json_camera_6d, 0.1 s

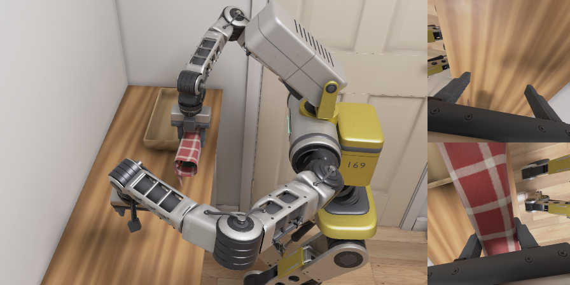R -65 -1 1279, 0 77 64, 99 6 -8, 52. L -181 181 1087, 3 52 85, -99 -7 8, 102. Base. Camera 952, 0 -77 -64
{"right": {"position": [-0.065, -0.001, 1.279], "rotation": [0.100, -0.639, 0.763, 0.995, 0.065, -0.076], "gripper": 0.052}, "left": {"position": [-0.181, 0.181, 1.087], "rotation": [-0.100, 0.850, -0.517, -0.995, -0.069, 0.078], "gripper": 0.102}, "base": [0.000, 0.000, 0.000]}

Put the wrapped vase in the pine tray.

{"right": {"position": [-0.084, -0.045, 1.313], "rotation": [0.093, -0.641, 0.762, 0.996, 0.062, -0.070], "gripper": 0.042}, "left": {"position": [-0.181, 0.181, 1.087], "rotation": [-0.100, 0.850, -0.518, -0.995, -0.069, 0.077], "gripper": 0.102}, "base": [0.000, 0.000, 0.000]}
